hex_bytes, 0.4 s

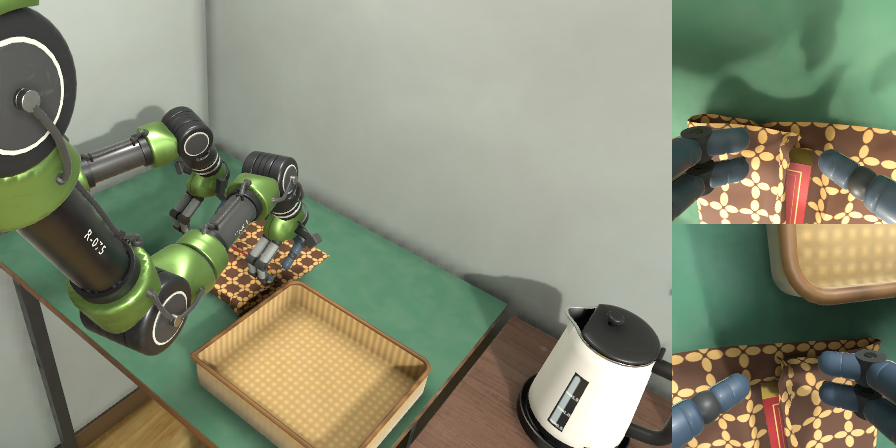R -40 769 864, -12 98 -17, -60 -21 -77, 45, tips 0 -32 129, 12 31 131, -12 31 131. L -201 767 980, -12 98 -16, 60 20 77, 46, tips 0 32 130, 12 -31 130, -12 -31 131. Base. Camera 806, 6 59 80, 99 -10 0

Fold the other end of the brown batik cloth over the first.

6E080E7E1A217ED803A378008008008008008008008008006D08017E75C68077F2A2E800800800800800800800800800800800800
